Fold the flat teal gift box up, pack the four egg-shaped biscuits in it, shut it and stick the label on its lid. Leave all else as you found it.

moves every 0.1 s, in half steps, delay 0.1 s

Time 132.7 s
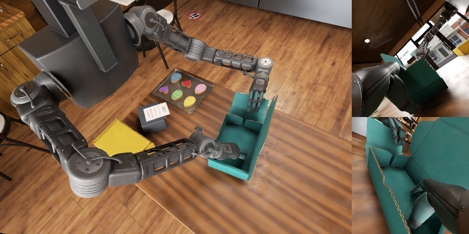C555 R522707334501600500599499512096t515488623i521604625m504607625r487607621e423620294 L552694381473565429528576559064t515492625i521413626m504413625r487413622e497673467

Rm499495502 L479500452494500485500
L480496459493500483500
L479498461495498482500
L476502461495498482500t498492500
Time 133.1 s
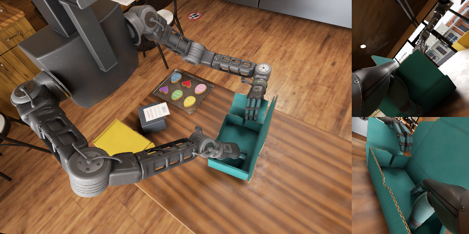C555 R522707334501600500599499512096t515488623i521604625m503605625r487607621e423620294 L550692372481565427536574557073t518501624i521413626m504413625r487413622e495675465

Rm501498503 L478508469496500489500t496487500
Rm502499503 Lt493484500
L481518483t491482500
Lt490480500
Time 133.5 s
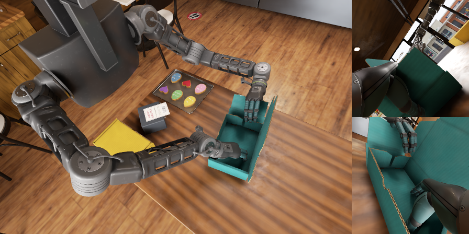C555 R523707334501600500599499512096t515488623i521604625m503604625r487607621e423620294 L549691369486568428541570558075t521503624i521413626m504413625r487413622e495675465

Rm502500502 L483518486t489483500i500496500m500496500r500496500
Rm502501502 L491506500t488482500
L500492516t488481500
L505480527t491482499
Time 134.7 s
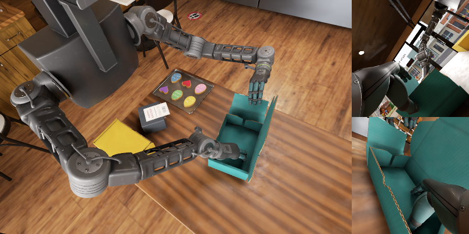C555 R522707334501600500599499512096t515488623i521604625m505607626r487607621e423620294 L555674382486565425541573555070t514495625i521410626m504409625r487409622e499670474

L500488509
Rm500497502
Rm500497502
L498502505501500502500t501505500i500495500m500495500r500494500
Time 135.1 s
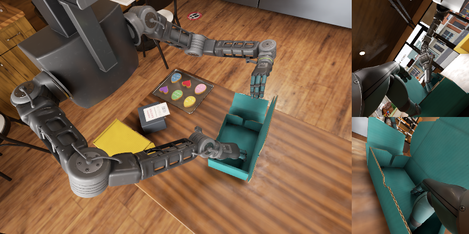C555 R522707334501600500599499512096t515488623i521604625m504607625r487607621e423620294 L556671384486565425541573555073t514497625i521410626m504409625r487409622e499669474

L505506527505500509500
Rm499496502 L515512553509500516500
L523528572507500521500
L526546577504500523500
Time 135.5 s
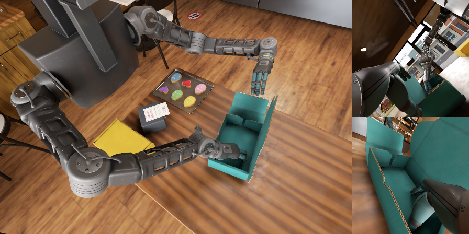C555 R522707334501600500599499512096t515488623i521604625m504607625r487607621e423620294 L559674393479566428534574558082t515502625i521405626m504405625r487403622e500667476

L521560564503500521500
L515568544502500517500
L506566519503502510500
L496558497
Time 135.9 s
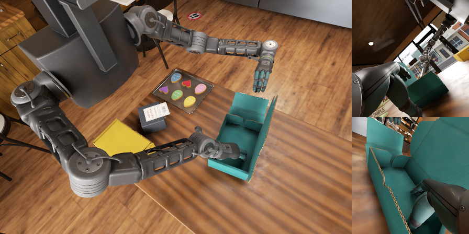C555 R522707334501600500599499512096t515488623i521604625m504607625r487607621e423620294 L562687403471564429525577559083t515502625i521405626m504405625r487403622e501667474

L486536474e496508489
Rm500496503 L476518456e488512495
L470498441499498498500e485516493
L467490431498500496500e483518489
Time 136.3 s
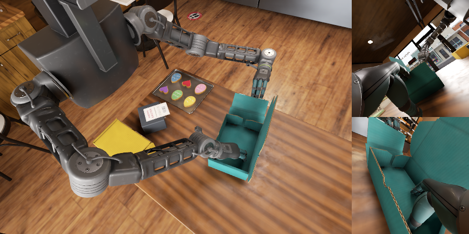C555 R522707334501600500599499512096t515488623i521604625m504607625r487607621e423620294 L558691394471564429525577559083t515502625i521405626m504405625r487403622e500669472

L465486428497500495500
Rm500495502 L466488430496500493500i500499499
L468494433495500491500
L470500437493500488500
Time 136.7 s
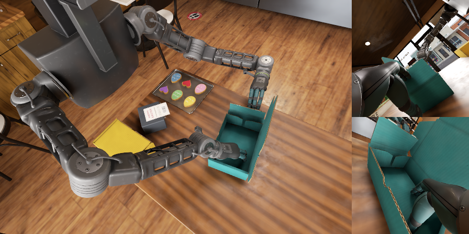C555 R522707334501600500599499512096t515488623i521604625m504607625r487607621e423620294 L552689379474564428529577557082t515502625i521405625m504405625r487403622e497673468

L475504445493498488500
L476508456493498488500i500499500
Rm500495503 L478512464496500484500
L480512468499500482500
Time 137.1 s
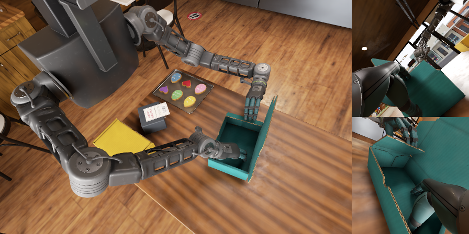C555 R522707334501600500599499512096t515488623i521604625m504607625r487607621e423620294 L548690369481563425537576554083t515502625i521404625m504405625r487403622e494676464

L487508480500498487500
Li500500501
L496504502
hold
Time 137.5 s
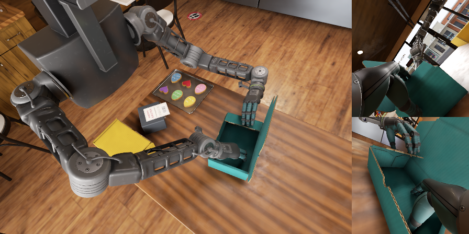C555 R522707334501600500599499512096t515488623i521604625m504607625r487607621e423620294 L547691366485563424541574554083t515502625i521403626m504405625r487403622e493677463

Lt500496500i500504500m500505500r500504500
L499506503
L500508504t500496500i500504500m500505500r500504500
L500508504503500501500t499496500i500505500m500505500r500504500
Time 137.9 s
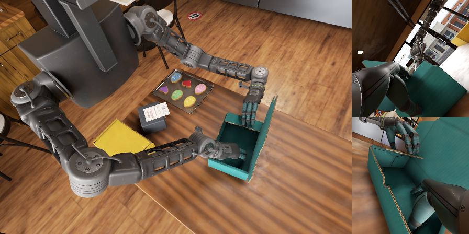C555 R522707334501600500599499512096t515488623i521604625m504607625r487607621e423620294 L547691366485563424541574554076t516498625i521405625m504409625r487407622e493677463

L500508504504500500500t499496500i500506500m500505500r500504500
Rm500494503 L500510504t500496500i500506500m500505500r500504500
L500508504504500498500t500496500i500506500m500505500r500504500
L496504502507498492500t500496500i500506500m500505500r500504500
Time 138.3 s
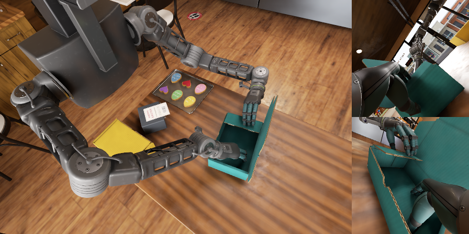C555 R522707334501600500599499512096t515488623i521604625m504607625r487607621e423620294 L547692366485565425541573555067t515494625i521410625m504413625r487412622e494677463

L496500500512496484500t500496500i500501500m500499500r500505500e502492524
L494500497515494478500t500496500m500498500r500505500
L495502496515492478500t500496500m500498500r500505500
L494502494514492481500t500496500r500505500
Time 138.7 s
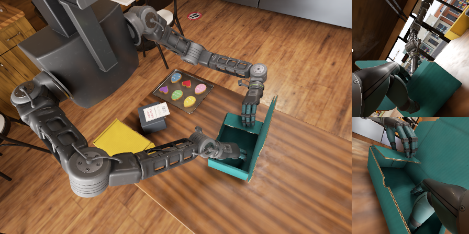C555 R522707334501600500599499512096t515488623i521604625m504606625r487607621e423620294 L548692366498573432548561563063t515489625i521410625m504413625r487418622e494675468

Rm500495502 L495502496513492482500t500496500r500505500
L495504496511494483500t500497500r500505500
L498510496511494483500t500497500r500505500
L499516498513490477500t500497500r500506500
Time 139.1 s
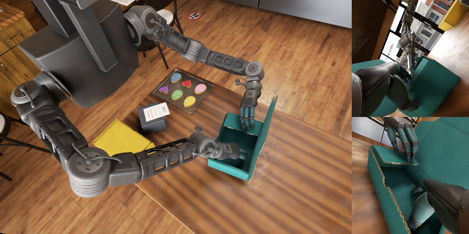C555 R522707334501600500599499512096t515488623i521604625m504607625r487607621e423620294 L548693365511578438552549570059t515485625i520409625m504413625r487425622e494674471

L499520498512488473500t500497500r500506500
L497522499510486469500t500497500r500506500
L500520500510486467500t500497500r500506500
L499516503504488466500t500497500r500506500
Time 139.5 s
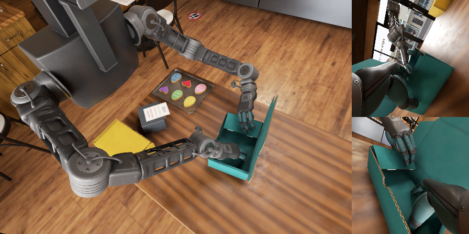C555 R522707334501600500599499512096t515488623i521604625m504607625r487607621e423620294 L549697365534577446553531579055t515481625i520409625m504413625r487432622e491674476

L500514504498490467500t500497500r500506500
Rm499494503 L498514505493494467500t500497500r500506500
L498514508490496469500t500497500r500500499
L498512508493498479500t500496500
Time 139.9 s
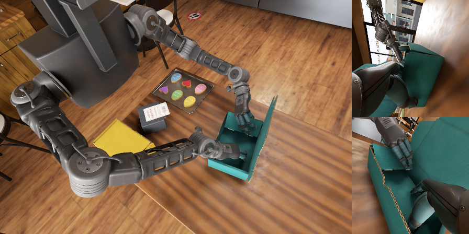C555 R522707334501600500599499512096t515488623i521604625m504607625r487607621e423620294 L551699365553565445555522580052t515478625i520410625m504413625r487438622e484677480

L499512507497498490500t500496500r500498500
L500512504t500496500
Rm500494503 L500514504499500498500t500496500
L500512504t500496500
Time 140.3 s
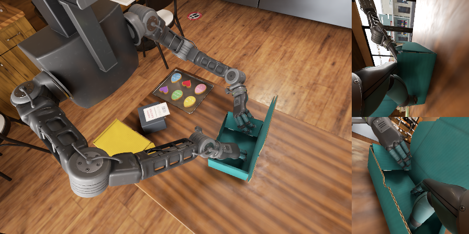C555 R522707334501600500599499512096t515488623i521604625m504607625r487607621e423620294 L551700366557561444556521580048t515473625i520409625m504413625r487435622e482678480

Lt500499500
Lt501488497i500510501m500504500r501483500
Lt502474490i500519500m500509499
Lt504464483i500527498m500512498
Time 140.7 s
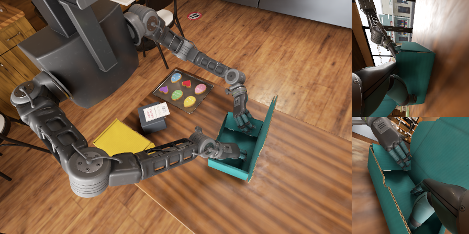C555 R522707334501600500599499512096t515488623i521604625m504607625r487607621e423620294 L551701366557561445556521580040t515470624i520412625m504417625r488422622e482678480

Rm500494503 Li500524498
Rm500494503 Lt504465484i500519497m500508499r500506499
L489510501t503467484i500514497m501507499r500506499
L489514501i500515497m501506499r500506499
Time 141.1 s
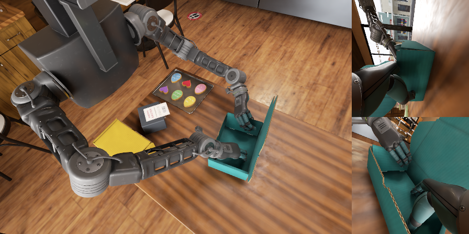C555 R522707334501600500599499512096t515488623i521604625m504605626r487607621e423620294 L552701367558562446554520582019t516461622i520425625m504429623r488423621e483677481

Rm500496502 L491514500r500505499
Lr500505500
Li500515496r500504500
L490514499
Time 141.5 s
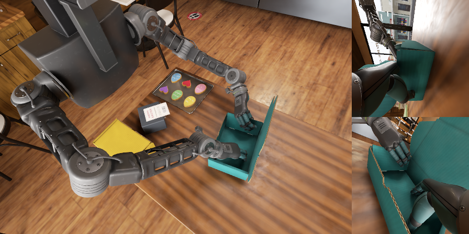C555 R522707334501600500599499512096t515488623i521604625m504606625r487607621e423620294 L552701367558562447554520582018t516460622i521426625m505429623r488429621e483677481

Lr500497501
Rm500496502
L488520500
Rm500497502 L488528500t504470484
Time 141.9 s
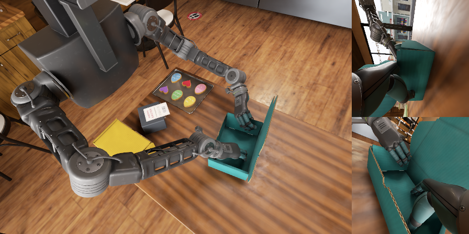C555 R522707334501600500599499512096t515488623i521604625m504606625r487607621e423620294 L552701367558562447554520582018t515460622i521426625m505429623r488426622e483677481

Rm500497503 L486534496503500496500t504469483i499516496r500501499
L483538493511492494500
L482540487513488491500t505470484r500502499
Rm500499502 L480542484510488490500r500502500
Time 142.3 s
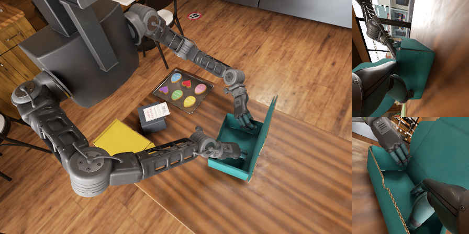C555 R523707334501600500599499512096t515488623i521604625m503603626r487607621e423620294 L553702368562565456547514587011t513457621i521431624m505431623r488427621e482678480

L479544482506492490500e483516486
Rm501501502 L480546484504498491500i500507498r500499500
Rm502502502 L478546485501502493500r500497501
L478548485
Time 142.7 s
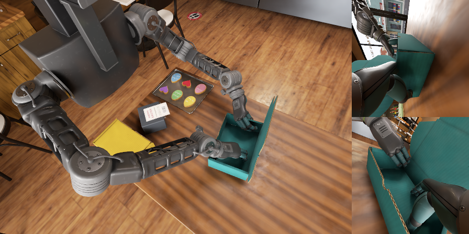C555 R523707334501600500599499512096t515488623i521604625m503603626r487607621e423620294 L552703368566566463542509590007t510456621i520438622m505432623r488427621e481679479

Rm502503501 L478548485r500501500
Rm502504501
Lt509473486r500501500
Rm502505501 Lr500498500
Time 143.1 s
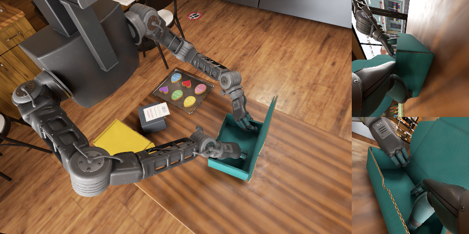C555 R523707334501600500599499512096t515488623i521604625m503604625r487607621e423620294 L552703368565566463542510590007t509456621i521438622m505432623r488427621e481679479

Lt509476487
Rm502505501 L481536486t504489496i500501500r500499500
Rm502506501 L483522486496510493500t500501500i500499500r500501500
L487508489494512494500t500502500i500497500m500497500r500499500
L493492495493510495500t501501499i500495500m500495500r500496500
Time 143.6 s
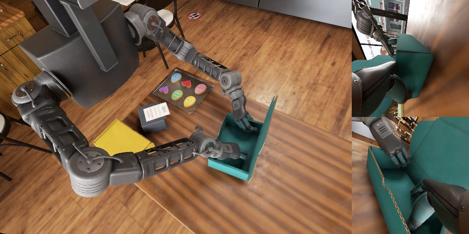C555 R522708334501600500599499512096t515488623i521604625m505606625r487607621e423620294 L552703367564566461544510589013t508462622i521438622m505432622r488426621e483678480

L489464501494508501500t503517501i500485502m500486501r500488500
Rm500502502 L484432509498506508500t505534501i500472504m500475503r500481501
Rt500499499 L475430525505502518500t504551498i500468503m500473502r500477501
Rt499498499 L465452544513496525500t505534499m499479501r500482500e508478527
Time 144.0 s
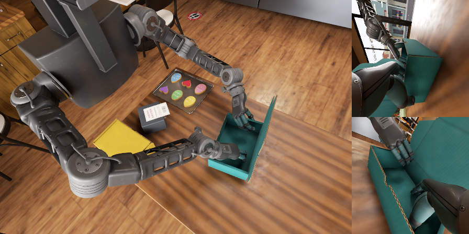C555 R521708334501600499599499512096t515489623i521604625m505609625r487607621e423620294 L549694367559568457548514587061t511488624i521414626m505411625r488410622e486674483

Rm499501502 L474468560520492528500t503515499i500487498m499488500r500489499
Rt500499500m499500502 L495470566522490531500r500494499
L521468568520490532500i500496499
L536466565520492532500m500499500
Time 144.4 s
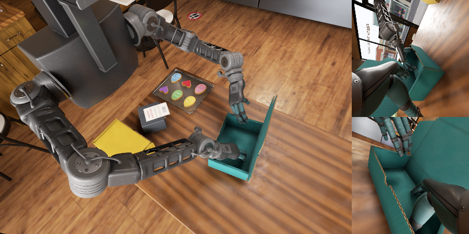C555 R521707334501600500599499512096t514488623i521604625m505609625r487607621e423620294 L545687380545584470540511591096t515513623i521396625m504395626r488394622e491667489

Rm499499502 L546468559520492532500r500499500
L556470552518490533500
L566474541518490533500
Rm500498502 L571476530518490533500
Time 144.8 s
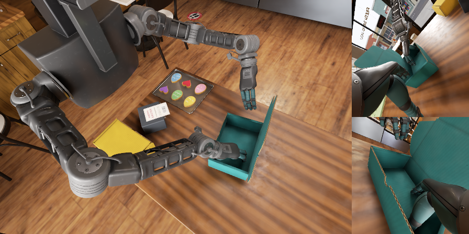C555 R522707334501600500599499512096t514488623i521604625m504608625r487607621e423620294 L555680392525596485532507595096t515512623i521394624m504394626r488393622e502659487

Rm500498502 L578478514516490533500
Rt502499500 L581484501516490533500
Rt501500500 L580490484516490533500
Rm499498502 L576492468516490533500
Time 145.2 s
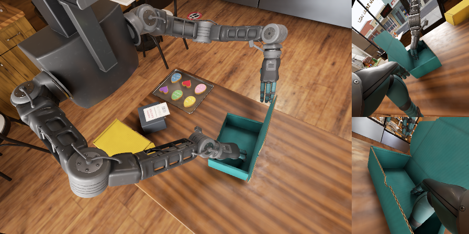C555 R522707334501600500599499512096t515488623i521604625m504608625r487607621e423620294 L571676395501600497524502597096t515512623i521394624m504394626r488393622e515652470

L551496472511492524500
Rt500499500m499497502 L520498487
hold
hold
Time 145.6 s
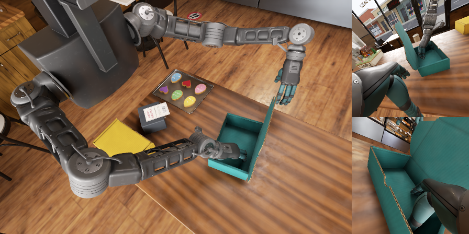C555 R522707334501600500599499512096t515488623i521604625m504607625r487607621e423620294 L580675390487599503520499598096t515512623i521394624m504394626r488393622e520647458

hold
hold
hold
Rm500497502 L484502475
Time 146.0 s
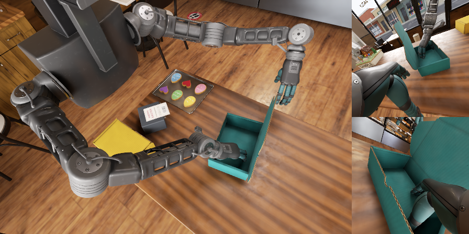C555 R522707334501600500599499512096t515488623i521604625m504607625r487607621e423620294 L580675390488599503520499598096t515512623i521394624m504394626r488393622e520647458

L471502452499500498500
Rm500497502 L466504466
L470504503497500499500
Rm499496502 L467506523490500499500
